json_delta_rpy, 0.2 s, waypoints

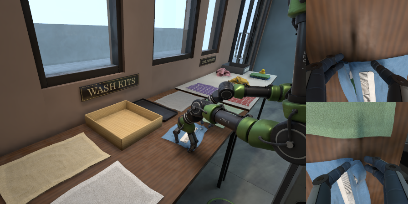R 353 -130 34, -1 0 -100, -100 -6 1, 32, tips 0 -24 145, 12 25 146, -12 25 146. L 357 117 18, -2 0 -100, 99 -12 -2, 64, tips 0 42 145, 12 -40 147, -12 -39 147. Base. Camera 51 749 546, 58 -71 -41, -76 -64 4

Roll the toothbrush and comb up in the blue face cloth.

{"right": {"position": {"x": 4.3, "y": 0.6, "z": 3.6}, "rotation": {"roll": -0.5, "pitch": 0.2, "yaw": 0.5}, "thumb": {"thumb_x": 0.0, "thumb_y": -0.7, "thumb_z": 0.8}, "index": {"index_x": 0.0, "index_y": -0.9, "index_z": -0.1}, "middle": {"middle_x": 0.0, "middle_y": -0.9, "middle_z": -0.1}}, "left": {"position": {"x": 0.3, "y": 0.6, "z": -2.2}, "rotation": {"roll": 0.1, "pitch": -0.2, "yaw": 0.0}, "grip": 0.48, "thumb": {"thumb_x": 0.0, "thumb_y": -0.8, "thumb_z": 0.0}, "index": {"index_x": 0.0, "index_y": 0.3, "index_z": -0.2}, "middle": {"middle_x": 0.0, "middle_y": 3.5, "middle_z": 0.2}}, "base": {"forward": 0.0, "left": -0.1, "turn_left": 0.0}}
